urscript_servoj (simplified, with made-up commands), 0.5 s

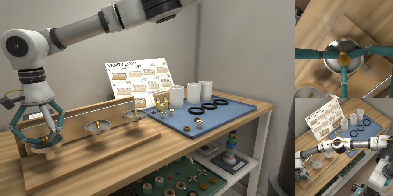R joints 73 -18 -101 28 -93 73 -131, 568 220 78, 0 0 -100, 100 -2 0, 23, tips 0 -18 168, 16 9 168, -15 10 168. Torso joints 515. Base. Camera 36 349 369, 66 -69 -30, -73 -68 -3
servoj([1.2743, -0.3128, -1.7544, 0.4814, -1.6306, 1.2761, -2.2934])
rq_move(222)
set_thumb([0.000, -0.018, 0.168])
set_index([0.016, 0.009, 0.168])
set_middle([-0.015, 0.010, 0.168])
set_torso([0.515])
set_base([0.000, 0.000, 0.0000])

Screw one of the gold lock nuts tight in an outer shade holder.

servoj([1.2704, -0.3180, -1.7483, 0.4680, -1.6342, 1.2795, -1.1902])
rq_move(246)
set_thumb([0.000, -0.009, 0.162])
set_index([0.005, 0.004, 0.162])
set_middle([-0.005, 0.003, 0.162])
